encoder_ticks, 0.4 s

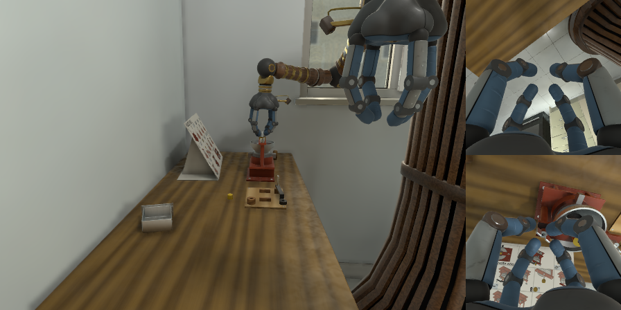R joints 101 57 -105 125 53 -96 -21, 447 -473 184, 4 -2 -100, 69 72 1, 40, tips 0 -30 179, 20 0 174, 0 29 178, -20 0 174. L joints -88 -62 98 140 77 -115 132, 413 416 367, 0 0 -100, 0 -100 0, 36, tips 0 28 179, 27 0 179, 0 -27 179, -27 0 179. Torso joints 524. Base. Camera 703 892 420, -9 -97 -24, -100 9 0
3201,2700,859,3468,2654,952,1810,40,0,-30,179,20,0,174,0,29,178,-20,0,174,1050,1337,3158,3636,2919,737,3555,36,0,28,179,27,0,179,0,-27,179,-27,0,179,524,0,0,2048

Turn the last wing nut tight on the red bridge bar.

3199,2716,851,3472,2674,957,1821,50,0,-35,179,34,0,179,0,35,179,-34,0,179,1051,1337,3158,3636,2919,737,3555,35,0,27,179,27,0,179,0,-27,179,-27,0,179,524,0,0,2048
